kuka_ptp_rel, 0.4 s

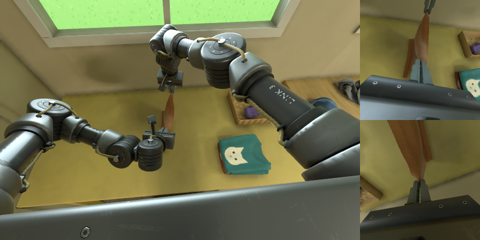R joints 85 -13 -109 32 -71 4 -28, 664 -21 1034, 17 -3 -99, 23 97 1, 5. L joints 64 17 -118 126 20 -95 89, 437 27 1035, 73 -17 -66, -22 -97 1, 4. Torso joints 923. Base. Head -6 57. Camera 120 -7 1605, 54 -5 -84, -10 -100 0

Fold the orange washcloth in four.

R: PTP_REL {A1 4.48, A2 8.60, A3 1.43, A4 17.69, A5 -4.00, A6 3.26, A7 20.09}
R: GRIP(6.9)
L: PTP_REL {A1 7.89, A2 8.01, A3 -5.18, A4 8.45, A5 -5.57, A6 11.42, A7 0.21}
L: GRIP(0.0)
